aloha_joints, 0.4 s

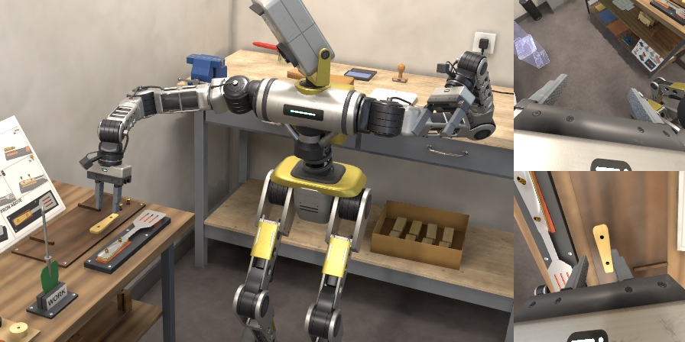R joints 55 74 -53 96 -102 83 20, 454 -431 67, 19 0 -98, -1 -100 -1, 42. L joints 105 133 -45 133 -44 89 -33, 192 366 339, 68 -29 -68, -62 -71 -32, 110. Torso joints 327. Base. Camera 1888 572 960, -85 -34 -41, -38 92 3
[1.832, 2.314, -0.782, 2.317, -0.773, 1.558, -0.576, 1.00, 0.952, 1.298, -0.918, 1.681, -1.781, 1.453, 0.341, 0.38, 0.327, 0.000, 0.000, 0.000]

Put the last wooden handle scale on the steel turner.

[1.831, 2.314, -0.782, 2.317, -0.773, 1.558, -0.575, 1.00, 0.917, 1.303, -0.935, 1.652, -1.784, 1.418, 0.311, 0.38, 0.327, 0.000, 0.000, 0.000]
